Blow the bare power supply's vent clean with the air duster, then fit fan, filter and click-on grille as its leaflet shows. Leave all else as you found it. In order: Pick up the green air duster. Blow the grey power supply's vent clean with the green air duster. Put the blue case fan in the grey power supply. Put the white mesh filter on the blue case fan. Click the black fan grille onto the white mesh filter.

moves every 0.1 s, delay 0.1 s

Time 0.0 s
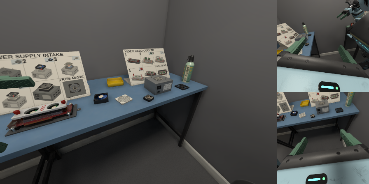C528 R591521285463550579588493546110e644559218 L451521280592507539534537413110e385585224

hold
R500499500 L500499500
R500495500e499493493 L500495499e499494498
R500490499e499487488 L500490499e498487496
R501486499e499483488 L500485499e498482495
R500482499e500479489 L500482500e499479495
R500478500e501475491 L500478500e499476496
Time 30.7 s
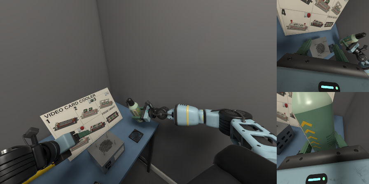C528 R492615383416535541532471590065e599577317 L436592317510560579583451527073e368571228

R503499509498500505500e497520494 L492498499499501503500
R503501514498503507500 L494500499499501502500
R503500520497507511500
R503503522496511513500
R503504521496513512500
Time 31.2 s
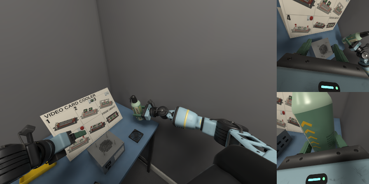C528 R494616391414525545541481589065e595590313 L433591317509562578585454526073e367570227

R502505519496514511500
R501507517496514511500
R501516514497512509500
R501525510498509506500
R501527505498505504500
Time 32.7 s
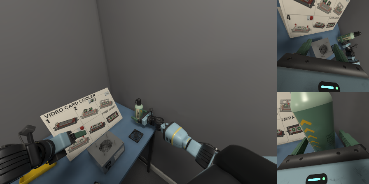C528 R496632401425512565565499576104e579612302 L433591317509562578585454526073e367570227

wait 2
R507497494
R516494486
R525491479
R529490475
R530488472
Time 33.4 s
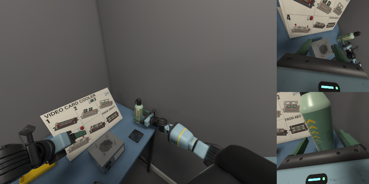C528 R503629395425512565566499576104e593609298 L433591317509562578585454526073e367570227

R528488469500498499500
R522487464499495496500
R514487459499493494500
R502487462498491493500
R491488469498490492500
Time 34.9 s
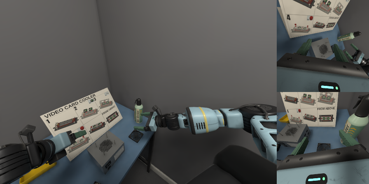C528 R496610359416540537536490593104e608556316 L433591317509562578585454526073e367570227

R466481494498491491497
R462481496497489490500
R461480501498489490500
R467484508498491491500
R474490513498493492500
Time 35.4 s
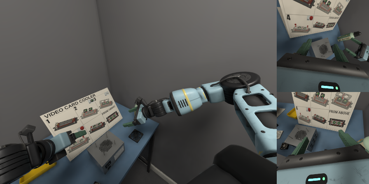C528 R477601357419555519516489598101e581527325 L433591317509562578585454526073e367570227

R478491516499494493500e450469499
R480493515499494494497e459483499
R482495514499494494500e467493500
R487495511499496496500e479498500
R494499505e491500500
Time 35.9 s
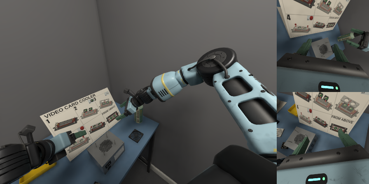C528 R466597365424565509504491600098e560518325 L433591317509562578585454526073e367569227

Re499502501
hold
hold
hold
hold
B498502503
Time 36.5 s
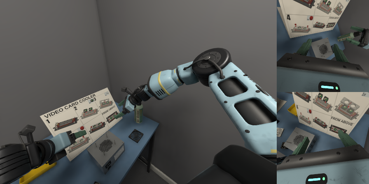C528 R465597366425565508503491600098e560518325 L433591317509562578585454526073e367570227

B492506513
B483512528
R499499496501500499500 B474518543
B466524554
R499498497 B460528563
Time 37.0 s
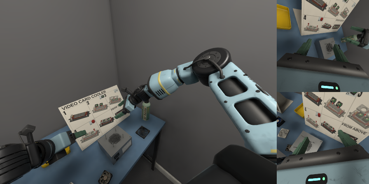C528 R465597365425566508503491600098e560518325 L433591317509562578585454527073e367569227

B455530570
B453531574
B454530573
B456529570
B460527564
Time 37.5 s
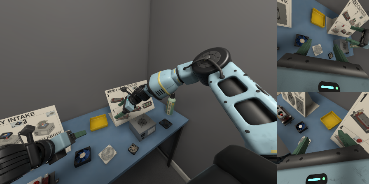C528 R465597366425566508503491600098e560518326 L433591317509562578585454526073e367570228

B466524555
B473519544
B481513531
B491506516
hold
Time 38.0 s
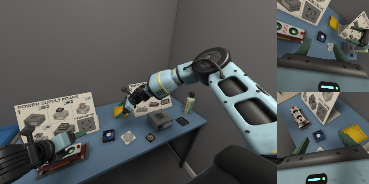C528 R465596366425566509503490599098e560518326 L433591317509561578585454526073e367570228

hold
hold
hold
hold
hold
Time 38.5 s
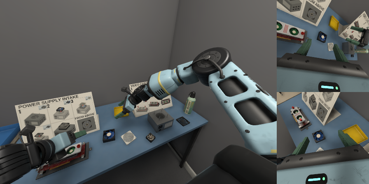C528 R465597366425566509503491600098e560518325 L433591317509562578585454526073e367570227

hold
hold
hold
R500499498
R499495493500503499500
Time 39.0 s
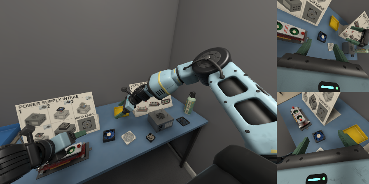C528 R465597365425566508503491600098e560518325 L433591317509562578585454526073e367570227

R498492487499507497500
R499492484498507496500
R501494484498506496500
R502495485498506496500
R502495485498506496500
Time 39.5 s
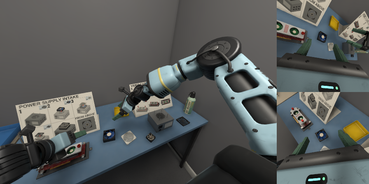C528 R465593358431571515514493599098e559510321 L433591317509562578585454526073e367570227

R504501488498503496500e505497498
R509515495498496495500e512518510
R509530503497490494500e512537519
R498543506497486494500e500550523
R482542506498485496500e485551519
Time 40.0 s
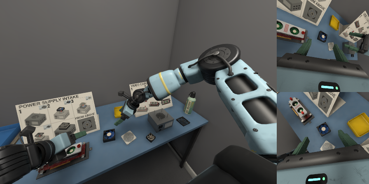C528 R467603355437577506503496600098e562521326 L433591317509562578585454526073e367569227

R472545503498487496500
R467541502499488497500
R467540502499488497500
R470537502499490497500
R476528501499492498500
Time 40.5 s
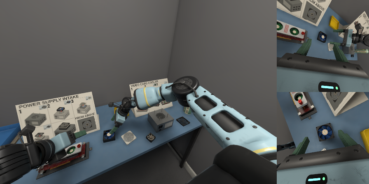C528 R451626357443581489480500598098e544547331 L433591317509562578585454527073e367569227

R484518501500495499500
R492509500
R498502500
hold
R501500501500500500500
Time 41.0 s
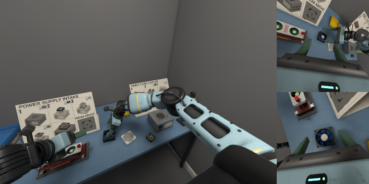C528 R447630358444582486476500597098e538553330 L433591317509562578585454526073e367569227

hold
hold
hold
R498510499
R497519499
R498525498
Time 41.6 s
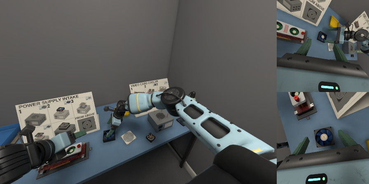C528 R446633357444582486476500597098e536557329 L433591317509562578585454526073e367570227

R498523500
R499521500
R500517500
R500510500
hold
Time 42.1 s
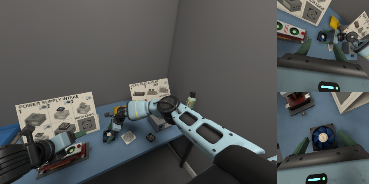C528 R446644357444582486476500597098e534564327 L433591317509562578585454526073e367569227

hold
R500500499500500500460
R500500500500500500460
R501500500500500500460
R500500500500500500460
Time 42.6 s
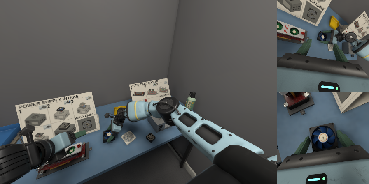C528 R446644357444582486476500597079e534564327 L433591317509562578585454526073e367569227

R500500500500500500490
R500500500500500500490
R500500500500500500490
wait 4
R500491500
R501480500
R505467501
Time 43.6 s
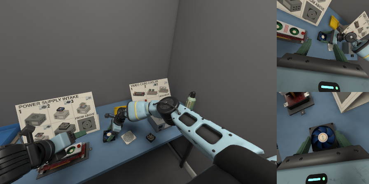C528 R446642357444582486476500597079e535561328 L433591317509562578585454526073e367569227

R511460501500499500500e516466506
R520457502500497500500
R528458503499496500500
R535461503499495500500
R537461503499494500500
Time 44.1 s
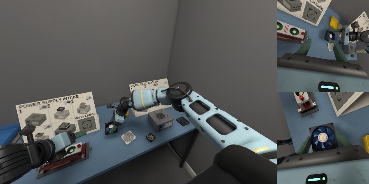C528 R456621358445582484472500596079e550544331 L433591317509562578585454526073e367570227

R539462503500495499500
R540463502500496499500
R541464501499497500500e539477494
R543467499499499500500
R546472496500502500500
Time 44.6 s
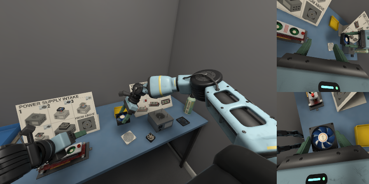C528 R477601359446582480465500594079e571532329 L433591317509562578585454526073e367570227

R548476493500505500500
R548483490499509500500e553494482
R546488488499512500500e555503479
R542495488500514500500e552511478
R538498490500515500500e547515477
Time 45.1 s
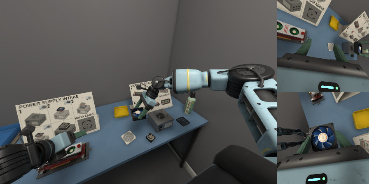C528 R502591354444582489480500598079e599530319 L433591317509562578585454526073e367569227

R535502493499517500500e539516478
R532503498500518500500e536517477
R529505503500518500500
R527506505500518500500
R524505508500518500500e519515484
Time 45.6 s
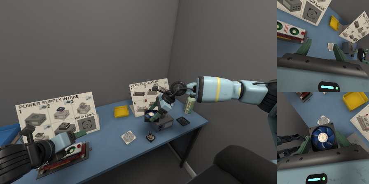C528 R520593353443582507512500599079e617538307 L433591317509562578585454526073e367570227

R522506511500519500500e516513486
R521508513500519500500
R519507514500518500500
R518508515500518500500
R517508516500519500500
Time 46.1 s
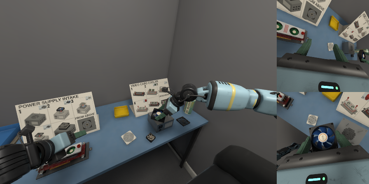C528 R531596359448582526545500589079e623543301 L433591317509562578585454526073e367569227

R517508517500519500500
R517509517500518500500
R516509518500518500500
R516508518500519499500
R516508517500519499500
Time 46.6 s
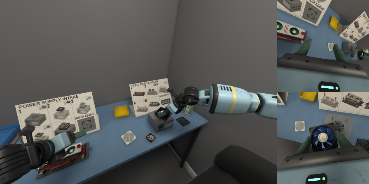C528 R540601368460582542573501568079e624545300 L433591317509562578585454526073e367569227

R517508517501519500500
R517510518501518500500
R514511519500517500500
R507511518500512500500
R500511514500506500500
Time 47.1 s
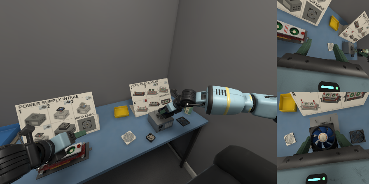C528 R548607378476582552591500541079e621545304 L433591317509562578585454526073e367569227

R499507508
hold
hold
hold
hold
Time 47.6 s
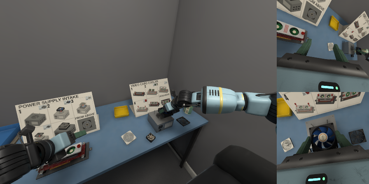C528 R548609381478582553592500538079e619545306 L433591317509562578585454526073e367569227

hold
hold
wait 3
R495501506
R491503512499499500500
R488505516
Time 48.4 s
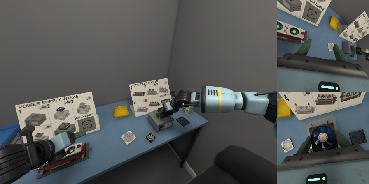C528 R546610383478582552592501539079e617544308 L433591317509562578585454526073e367569227

R488505517500498500500
R492506512
R496507505
R499507501500500500500
R500506500
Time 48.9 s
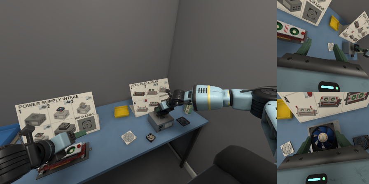C528 R543613388477582552591501540079e612544313 L433591317509562578585454526073e367569227

R500507500
R500507500
R500505500
hold
hold
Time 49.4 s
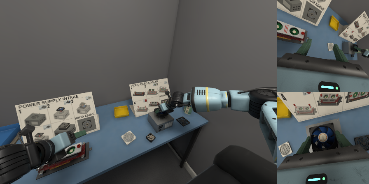C528 R543616388477582552592501540079e611545313 L433591317509562578585454526073e367569227

hold
R500504500
R500510500
R500513500
R500512500
R500510499
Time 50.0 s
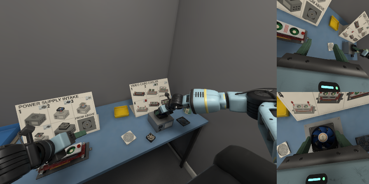C528 R543621388477582552592501540079e610547314 L433591317509562578585454526073e367569227

R500507500
R500504500
hold
hold
R500501500499500500519
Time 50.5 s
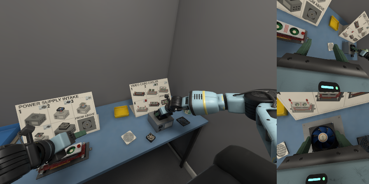C528 R543623389477582552592500540079e610547314 L433591317509562578585454526073e367569227

hold
R500500500
hold
R501495498
R502487496
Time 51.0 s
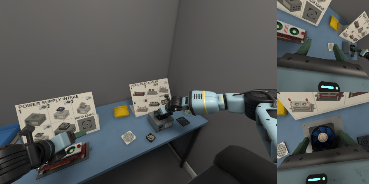C528 R543622388477583551592501540098e610547314 L433591317509562578585454526073e367569227

R500477491
R494470485500499500500
R482474481500498500500
R466487479500496499500
R456500479499495499500e477493517
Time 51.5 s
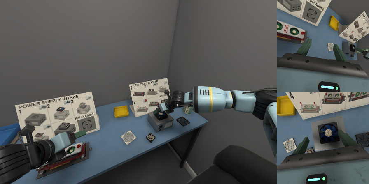C528 R535611380475583551590500543098e611545313 L433591317509562578585454526073e367569227

R452506479499495499500
R451507479499495500500
R452509479499495500500
R452508480500495500500e464499519
R452509479500495500500e463498517
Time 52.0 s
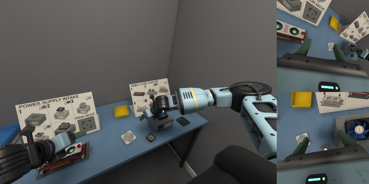C528 R510615369472584547586500551098e595543323 L433591317509562578585454526073e367570227

R453511479499494500500e461502516
R454515480499494499500e461506514
R458522482499495499500e461511512
R464527485500495500500e465515509
R473532487499495500500
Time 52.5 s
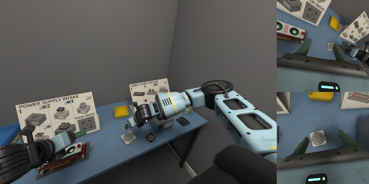C528 R486625359468584543580500559098e574548331 L433591317509562578585454526073e367569227

R483527491499496500500
R492516496
R498508499
hold
hold
